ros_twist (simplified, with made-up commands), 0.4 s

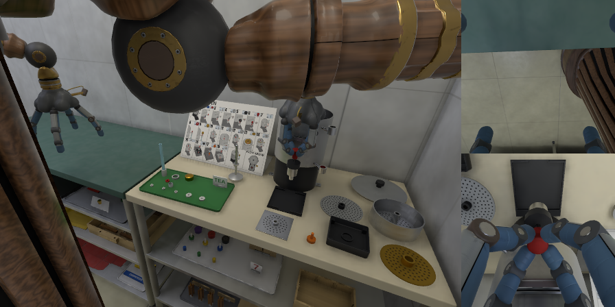R 555 -346 217, 9 0 -100, 71 70 6, 18, tips 0 -19 178, 18 0 178, 0 19 178, -19 0 178. L 354 474 189, 1 0 -100, 68 -74 0, 195, tips 0 110 179, 110 0 179, 0 -110 179, -110 0 179. Base. Camera -147 -403 548, 82 34 -46, 39 -92 2

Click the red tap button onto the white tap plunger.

right_twist: {linear: {x: 0.005, y: 0.001, z: -0.043}, angular: {x: 0.00, y: 0.00, z: 0.00}}
right_gripper: {position: 0.003}
right_thumb: {thumb_x: 0.000, thumb_y: 0.000, thumb_z: 0.000}
right_index: {index_x: 0.000, index_y: 0.000, index_z: 0.000}
right_middle: {middle_x: 0.000, middle_y: 0.000, middle_z: 0.000}
right_ring: {ring_x: 0.000, ring_y: 0.000, ring_z: 0.000}
left_twist: {linear: {x: 0.000, y: 0.000, z: 0.000}, angular: {x: 0.00, y: 0.00, z: 0.00}}
left_gripper: {position: 0.195}
left_thumb: {thumb_x: 0.000, thumb_y: 0.000, thumb_z: 0.000}
left_index: {index_x: 0.000, index_y: 0.000, index_z: 0.000}
left_middle: {middle_x: 0.000, middle_y: 0.000, middle_z: 0.000}
left_ring: {ring_x: 0.000, ring_y: 0.000, ring_z: 0.000}
cmd_vel: {linear: {x: 0.000, y: 0.000}, angular: {z: 0.000}}
